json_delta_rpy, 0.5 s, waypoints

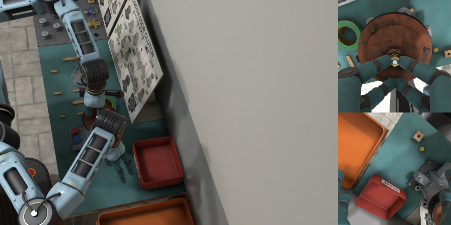R 369 -315 237, 0 0 -100, -51 86 0, 112, tips 19 -74 126, 19 74 126, -19 74 126, -19 -74 126. L 384 -105 204, 0 0 -100, -37 -93 0, 7, tips 18 12 129, 19 -11 130, -19 -4 130, -19 6 130. Base. Camera 135 -960 1553, 30 48 -82, 93 -35 13

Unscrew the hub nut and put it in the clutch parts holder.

{"right": {"position": {"x": 0.0, "y": -0.2, "z": -0.1}, "thumb": {"thumb_x": 0.0, "thumb_y": -0.5, "thumb_z": -0.3}, "index": {"index_x": 0.0, "index_y": 0.5, "index_z": -0.5}, "middle": {"middle_x": 0.0, "middle_y": -0.2, "middle_z": -0.5}, "ring": {"ring_x": 0.0, "ring_y": -0.4, "ring_z": -0.2}}, "left": {"position": {"x": 5.1, "y": -21.4, "z": 0.6}, "rotation": {"roll": 0.0, "pitch": 0.0, "yaw": 70.8}, "grip": 0.00, "thumb": {"thumb_x": 0.2, "thumb_y": -13.0, "thumb_z": -5.9}, "index": {"index_x": 0.0, "index_y": 22.9, "index_z": -11.9}, "middle": {"middle_x": 0.0, "middle_y": 22.4, "middle_z": -14.0}, "ring": {"ring_x": 0.0, "ring_y": -21.9, "ring_z": -12.9}}, "base": {"forward": -0.1, "left": 0.1, "turn_left": 0.0}}
